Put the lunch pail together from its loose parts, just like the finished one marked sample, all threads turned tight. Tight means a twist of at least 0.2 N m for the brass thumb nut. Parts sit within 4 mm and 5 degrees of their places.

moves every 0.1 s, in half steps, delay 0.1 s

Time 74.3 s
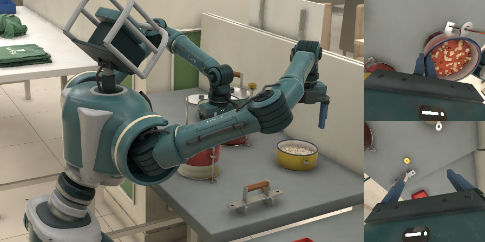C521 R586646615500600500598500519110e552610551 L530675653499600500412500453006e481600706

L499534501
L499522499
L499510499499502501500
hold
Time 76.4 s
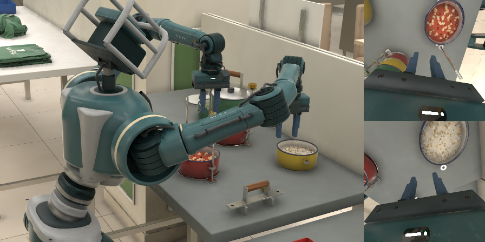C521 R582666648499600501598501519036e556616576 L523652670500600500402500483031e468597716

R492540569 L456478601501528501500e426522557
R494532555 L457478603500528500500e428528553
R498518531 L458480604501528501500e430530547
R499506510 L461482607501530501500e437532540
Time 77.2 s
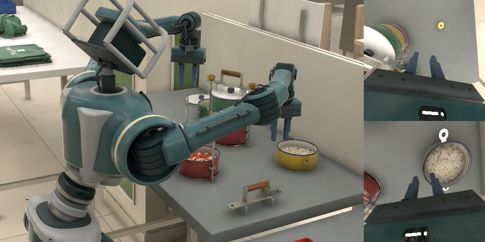C521 R580674662499600501598501519030e554621592 L507645714500600500404500526031e440609736

L519530607500534500500
L536542598503534500500e517520505
L551554588503532500500e535516501
L560560579503530500500
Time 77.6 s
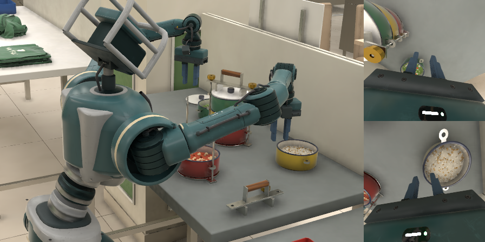C521 R580674662499600501598500519030e554621592 L512652736500600500413500550031e439616739

L564566572501528499500
L559570565501528499500
L545568549503526500500
L528560529503520500500
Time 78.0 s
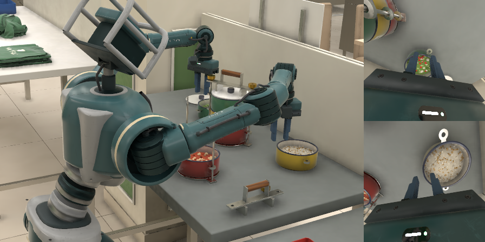C521 R581674662499600501598500519030e554621592 L523665751500600500425500566031e449621739

R500500500 L514538511501510499500
L506514503501504499500
hold
hold
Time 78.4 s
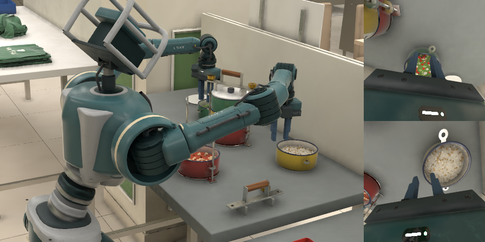C521 R581674662499600501598500519030e554621592 L526672753500600500430500572031e453625739

hold
hold
R499522499
R499542499
R500552497
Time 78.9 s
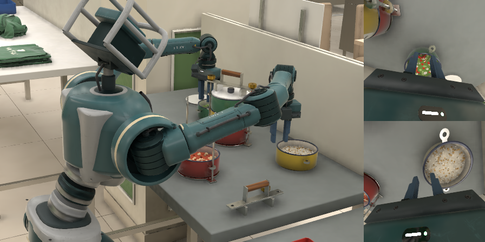C521 R580677662499600501598501519030e554622591 L526671753500600501430500572031e453624739

R500544497
R499528499
hold
hold
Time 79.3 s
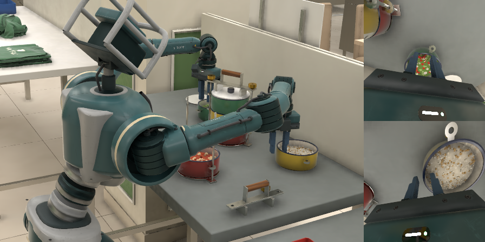C521 R580685662499600501598501519030e555626590 L526671753500600501430500572031e453624739

R500500500500500500470
hold
hold
hold
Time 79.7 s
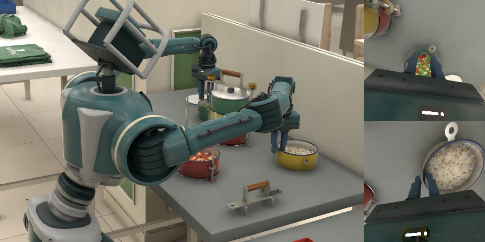C521 R580685662499600501598500519014e555626590 L526671753500600501430500572031e453624739

hold
hold
hold
hold
R500470500e494476506
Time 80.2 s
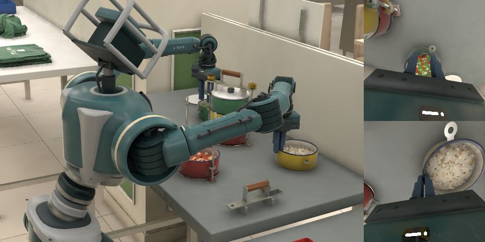C521 R580685662499600501598501519006e555626591 L526671753500600501430499572031e453624739

R496440499499498499500e490466502
R476412493500494497500e490452487
R449408487500492497500
R430412480501492499500 L500500500
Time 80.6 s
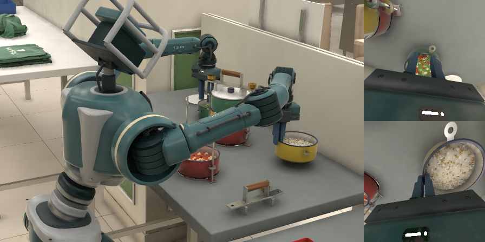C521 R578675661498600500598502521005e554620590 L526672753500600501430499572031e453624739

R420420476501490499500
R417426474501490499500 L500500500
R416426475501492499500
R415426476501492499500
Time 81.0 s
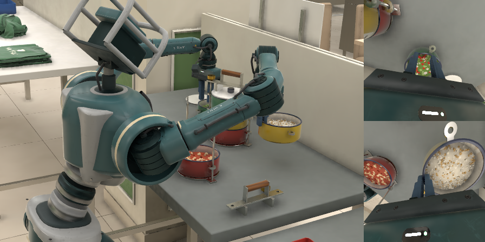C521 R562658656498600500596501527005e552610582 L526672753500600501430499572031e453624739

R415426476500490497500
R413426475499490499500e474454481
R413428475500492500500e471454481
R412432476501492499500e471458484
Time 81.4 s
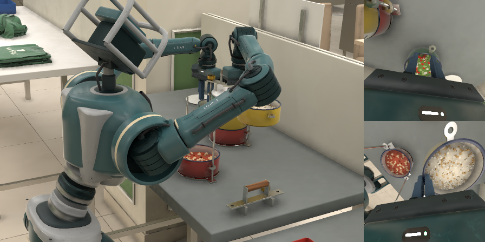C521 R544643651499600500594501534005e548601577 L526672753500600501430499572031e453624739

R410434475501490499500e471462486
R406438474501490499500e469462489
R405444472501490499500e467462491
R400454471501490499500e469464492
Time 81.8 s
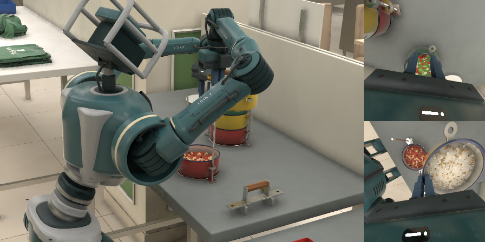C521 R525630645498600500592501540005e542593574 L526672753500600501430499572031e453624739

R400470474501492499500e470468494
R419506478500492500500e483482495
R443540484500492500500e497498497
R472558492e508510497
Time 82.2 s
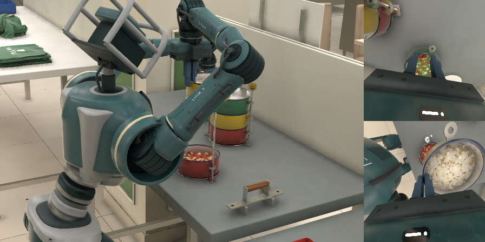C521 R506624639499600500589501546005e536587573 L526671753500600501430500572031e453624739

R490554499501498499500e513512498
R500532500e510508498
Re503502497
hold
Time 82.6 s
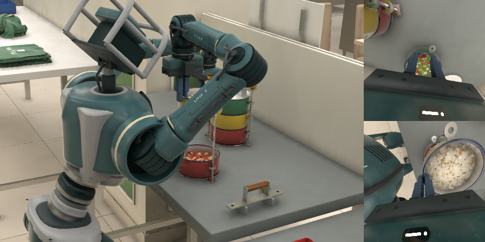C521 R502635638498600500588502548005e539589573 L526671753500600501430500572031e453624739

hold
hold
R501506499503500497500
R503514497
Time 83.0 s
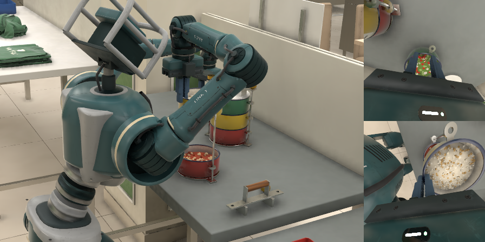C521 R502635638498600500588502548005e539590573 L526672753500600501430500572031e453624739

R503518497
R503518500
R500530500
R500542500
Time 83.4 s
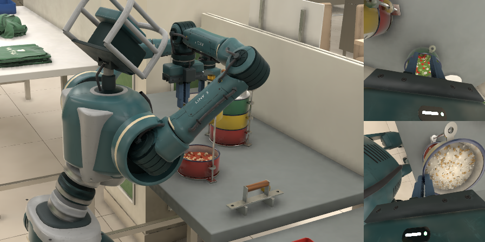C521 R502640638499600501588501548005e540591573 L526672753500600501430500572031e453624739

R501562501e513514507
R501576501e516518510
R501582501e516520512
R501576499e513520515
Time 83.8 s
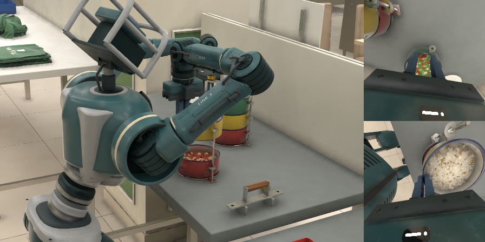C521 R502654638498600501588501548005e543594574 L526672753500600501430499572031e453624739

R501558499e510516513
R500540500e506508508
R500526500e502504507
R501518501e500502506
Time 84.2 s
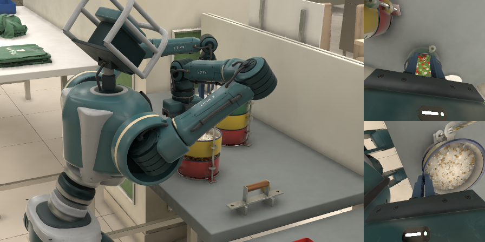C521 R502667638498600501588501548005e546598577 L526672753500600501430499572031e453624739

R501510501e500500503
Re499500501
hold
hold
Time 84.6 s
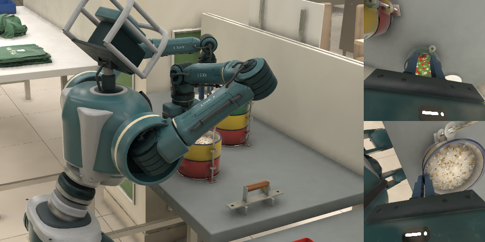C521 R502669638498600500588501548005e546599578 L526672753500600501430499572031e453624739

R500500500501498499516
hold
hold
hold
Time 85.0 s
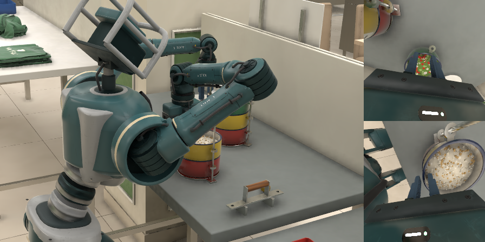C521 R502669638499600501587501548021e546599578 L526672753500600501430500572031e453624739

hold
hold
R500474500 L521502501500504500500
R504452501 L545504502500510500500
R529446514 L568506501500514500500
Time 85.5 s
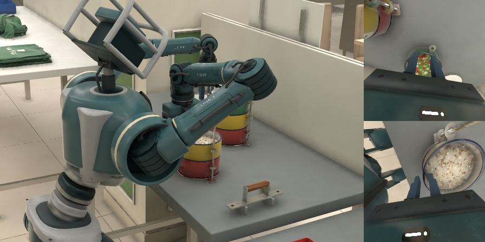C521 R502667638499600501587500549021e546598577 L527672754500600501431500572031e454624739

R554454527499502501529 L574506504500516500500
R576466539e506508500 L568506504500516500500
R589478543 L552506503500512500500
R596488533 L530504501
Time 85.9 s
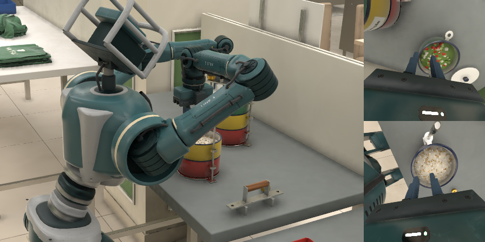C521 R512657643498600501588501548032e546599576 L542673754500600500439500579031e471626731

R601496516500500497500 L510500501501502499500
R602504489
R598512467
R591520449e517526439
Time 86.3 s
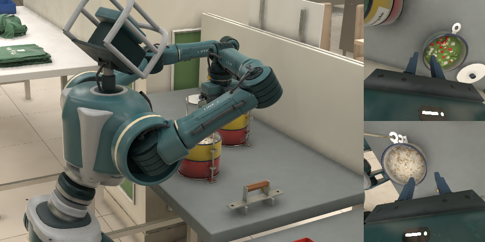C521 R533656647499600501588501548050e550604573 L545673755500600501441500581031e476627728

R584524439e514526433
R578526433e511530430
R575528428e507532429
R571530426e501532429
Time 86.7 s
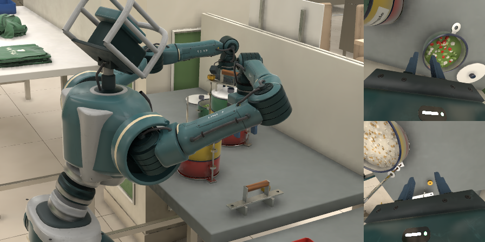C521 R552661635499600501588500548050e553610559 L545673755500600501441500581031e476627728

R568530424e499532432
R566530425e496532438
R562528429e493530444
R550524442e493524458
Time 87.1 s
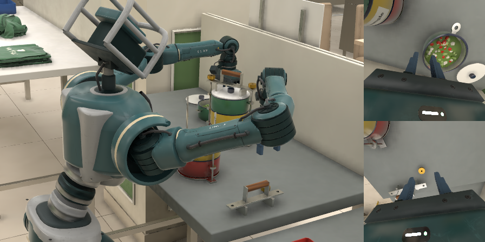C521 R566667619500600501588500548050e553617545 L545673755500600501441500581031e476627728

R536516457
R519508477
hold
R501500501
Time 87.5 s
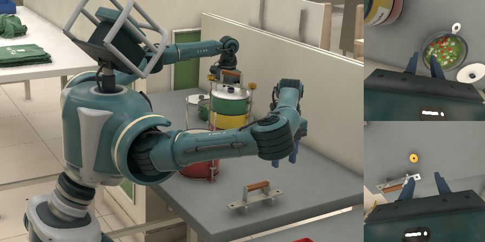C521 R575671610500600502588499548050e552621537 L545673755500600501441500581031e476627728

hold
hold
hold
L501522499
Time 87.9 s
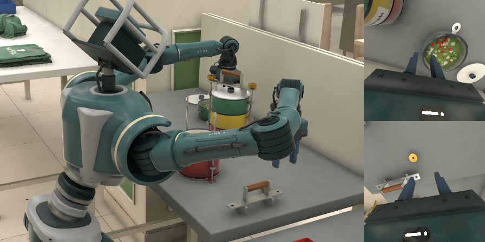C521 R575671610500600501588499548050e552621538 L545673755500600501441500581031e476627728

L501544499497502500500
R500500500 L501554501
L501546501500500500500
L500528500
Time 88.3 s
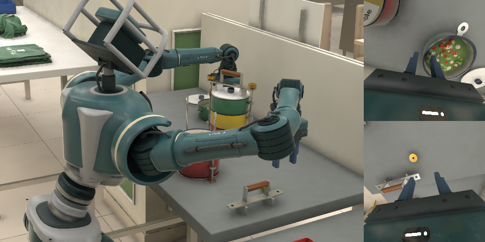C521 R575671610500600501588499548050e552621538 L546682755500600499442501582031e475630729

hold
hold
L500498500500500500470
hold
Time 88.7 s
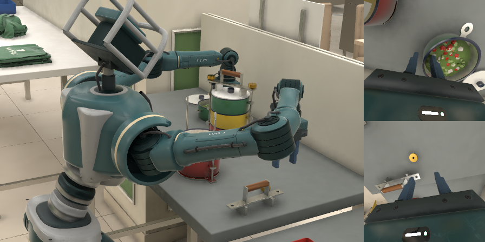C521 R575671610500600501588499548050e552621538 L546684755500600500442500581030e475632730

hold
hold
hold
hold
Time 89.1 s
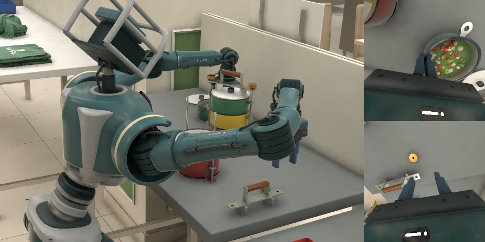C521 R575671610500600501588499548050e552621538 L546684755500600500442500581006e475632730

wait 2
L500472500500496500500
L500442500500492500500
L497408497501486499500
L493392493503478500500
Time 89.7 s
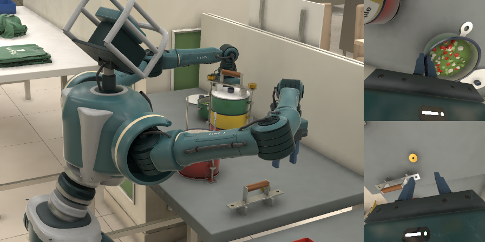C521 R575671610500600501588499548050e552621538 L546679755500600499440501580006e475630729

L481388485501474501500
L468396472501474501500e470442499
L457404464501474501500e452444510
L448408462501474501500e448450511
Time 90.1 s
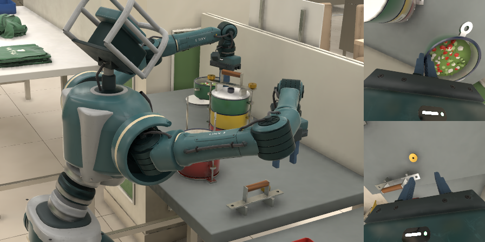C521 R575671610500600501588499548050e552621538 L542657751501600499427501568006e473619727

L448408459501476501500e452456507
L447410457501476501500e456458502
L449410452500474500500e456450494
L452414449499472501500e457438481
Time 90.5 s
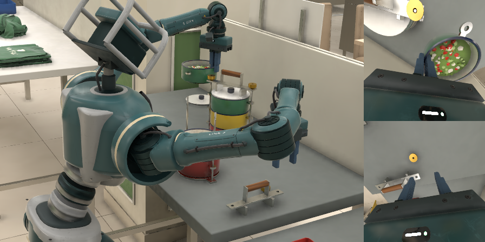C521 R575671610500600501588499548050e552621538 L531638743501600500415501553006e462609729

L456418439500472503500e464434471
L463424429501472501500e468436464
L471432417501470501500e475444462
L480442409500468503500e488454463
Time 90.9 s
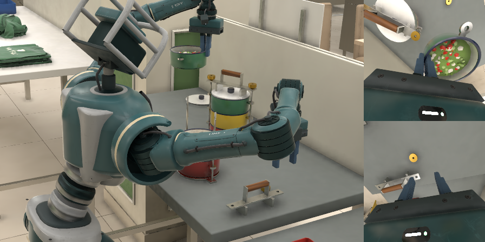C521 R575671610500600501588499548050e552621538 L522622730501600500406501534006e453597725

L491454400500468503500e499462463
L498466395500470503500e505466460
L506476392501472501500e513468457
L513484391500472500500e520472453
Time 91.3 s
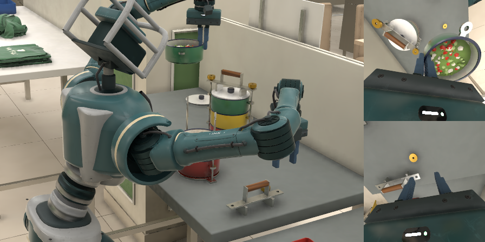C521 R575671610500600501588499548050e552621538 L519612710501600500401501510006e451588717

L520492389499474501500e526474450
L522498391500476503500e530476446
L522500391500476503500e531476441
L522500391499474501500e533480437
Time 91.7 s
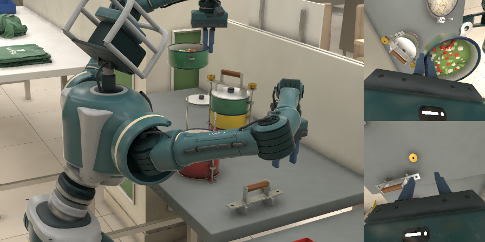C521 R575671610500600501588499548050e552621538 L523610687501600500400501490006e456582707

L524500391499474501500e535484434
L525506393499474501500e537488433
L521526403499472501500e533496448
L515552420499472501500
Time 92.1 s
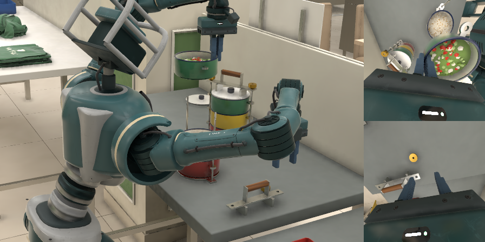C521 R575671610500600501588499548050e552621538 L528611664501600500404501471006e462578694

L509576453499476501500
L505586483499482501500
L500576500499490501500
L499558501
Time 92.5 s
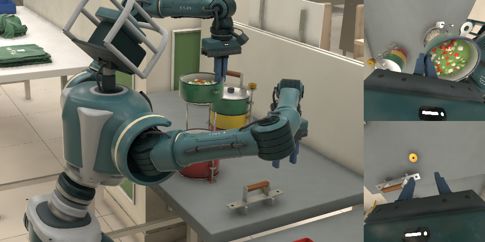C521 R575671610500600501588499548050e552621538 L530625653502600501411502454006e466579691

L497530500
L499508499
hold
L500498500497500503500
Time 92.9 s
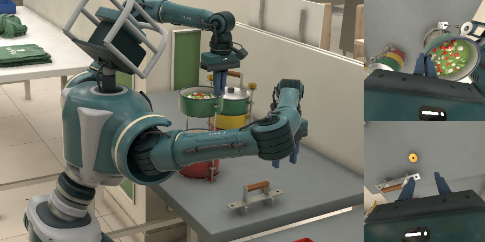C521 R575671610500600501588499548050e552621538 L530634654502600501412502453006e466580693

L500498500
hold
L499498499
L499506499499500504500
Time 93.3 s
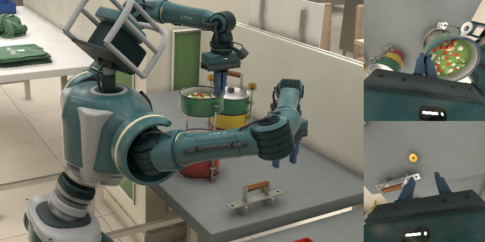C521 R575671610500600501588499548050e552621538 L530634654501600500412501453006e467581693

L500516500499502504500
L503520500e504502498
L500520500497502503500
L499520499
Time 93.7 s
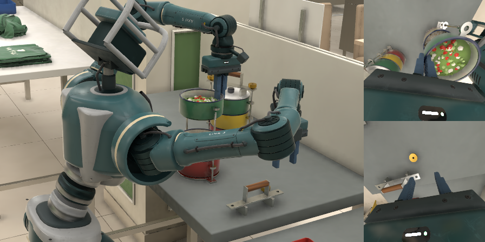C521 R575671610500600501588499548050e552621538 L531637654500600500412500453006e468581693

L499526501
L500542500
L499556499
L499554499
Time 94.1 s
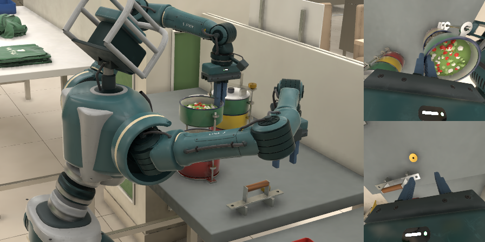C521 R575671610500600501588499548050e552621538 L531644653500600499411499454006e469582695

L499542499
L497530500
L499522501e503502497
L500510500e500498494
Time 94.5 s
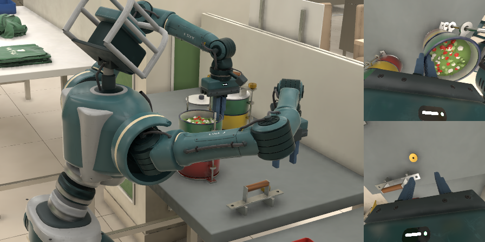C521 R575671610500600501588499548050e552621538 L531654653499600499411499454006e471585696

Le500500497
hold
hold
L499500499500500500516
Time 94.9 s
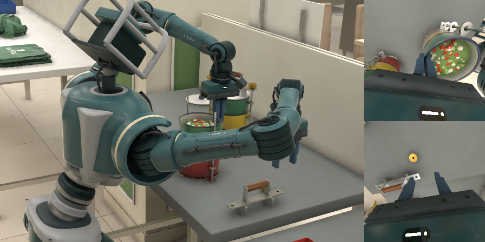C521 R575671610500600501588499548050e552621538 L531656653499600499411499454006e471585695

hold
hold
hold
hold
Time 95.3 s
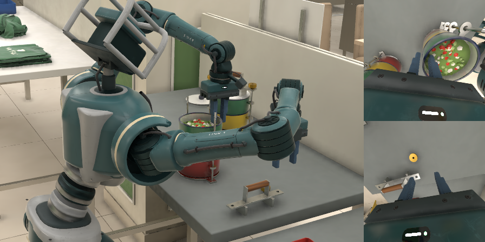C521 R575671610500600501588499548050e552621538 L531655653500600499411499454022e471584695

hold
R500496500 L499498501
R500486500e501484501 L500488503e500488503
R500472500e501470501 L500472500e501472501
R500460500e501458501 L501458499e501460501
R500450500e500454503 L500450500e499456499
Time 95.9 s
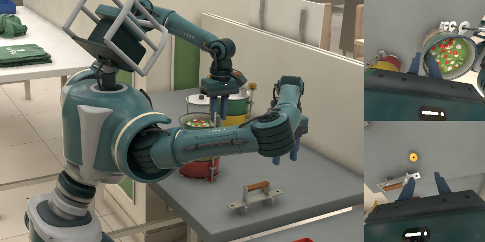C521 R575668610500600501588499548050e552618538 L530653653499600499411499454022e471582696

R500448500e499454501 L500450500e497456500
R500452500e499456501 L500452500e497458500
R500460500e501460501 L500458500e500460500
R500462500e501460501 L500460500e500460500
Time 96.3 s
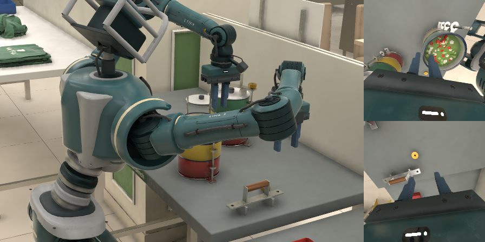C521 R575658610500600501588499548050e552608538 L530642653499600499411499454022e471573696

R500462500e501460501 L500462500e500460500
R500460500e500460500 L500462500e500460500
R500460500e500460500 L500460500e500460500
R499460499e500460500 L500460500e500460500
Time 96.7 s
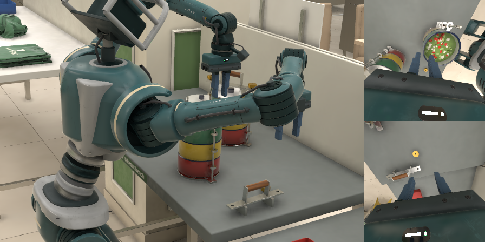C521 R575649610500600501588499548050e552600538 L530634653499600499411499454022e471564696

R499462499e500460500 L500460500e500460500
R500462500e501462501 L500464500e501460501
R500470500e501462501 L500470500e503460500
R500484500e501476501 L500484500e503474500
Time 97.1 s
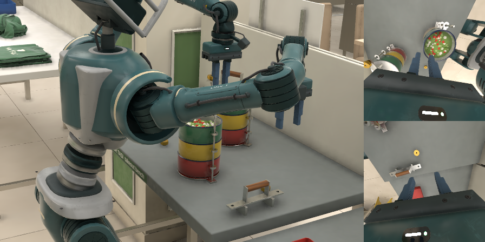C521 R575641610500600501588499548050e552592538 L530625653499600499411499454022e471556696

hold
hold
hold
hold
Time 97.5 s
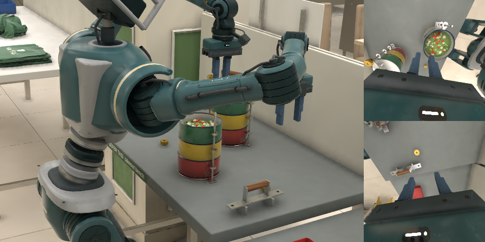C521 R575639610500600501588499548050e552589538 L530624653499600499411499454022e471552696

L500494500500500500529
L500472500
L500450500
L500440500501500499500
